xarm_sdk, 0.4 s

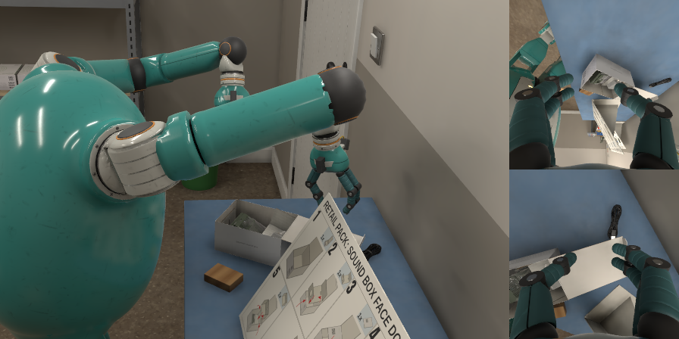R 522 -169 136, 17 -12 -98, 37 -91 18, 51, tips 0 -35 145, 12 34 146, -12 34 146. L 415 103 192, -21 -39 -90, 87 -49 0, 59, tips 0 39 145, 12 -38 146, -12 -38 147. Base. Camera -324 -1064 834, 51 73 -46, 83 -55 4
right.set_servo_cartesian([521.8, -169.1, 135.8, 169.8, -6.5, 23.5])
right.set_gripper_position(347)
right.move_thumb(0.0, -34.8, 145.4)
right.move_index(11.5, 33.8, 146.5)
right.move_middle(-11.5, 33.8, 146.4)
left.set_servo_cartesian([414.8, 102.7, 191.9, 179.8, 26.1, 60.8])
left.set_gripper_position(401)
left.move_thumb(0.0, 38.7, 145.1)
left.move_index(11.5, -37.8, 146.4)
left.move_middle(-11.5, -37.9, 146.7)
base.move(0.0, 0.0, 0.0)

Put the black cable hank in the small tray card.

right.set_servo_cartesian([592.0, -213.3, 75.5, 180.3, -7.9, 16.1])
right.set_gripper_position(352)
right.move_thumb(0.0, -35.5, 145.4)
right.move_index(11.5, 34.2, 146.5)
right.move_middle(-11.5, 34.2, 146.5)
left.set_servo_cartesian([414.8, 103.1, 191.9, 179.8, 26.1, 60.8])
left.set_gripper_position(403)
left.move_thumb(0.0, 39.1, 144.8)
left.move_index(11.5, -38.1, 146.5)
left.move_middle(-11.5, -38.2, 146.8)
base.move(0.1, 0.0, 0.0)
